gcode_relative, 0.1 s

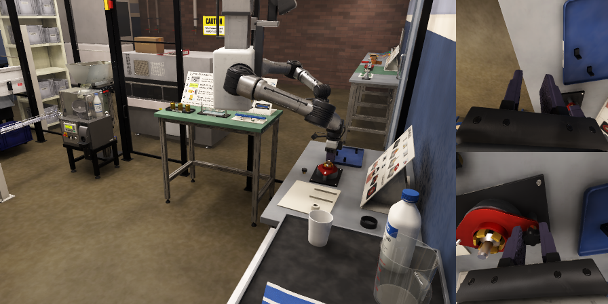R 496 -35 72, 0 0 -100, 27 96 0, 24. L 441 259 178, 0 -1 -100, 82 -58 1, 30. Camera 276 -1651 746, -17 91 -39, 98 19 1

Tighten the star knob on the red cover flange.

T1 G91 G1 X-0.1 Y0.0 Z0.0 A0.1 B-0.5 C-12.7 S0.2
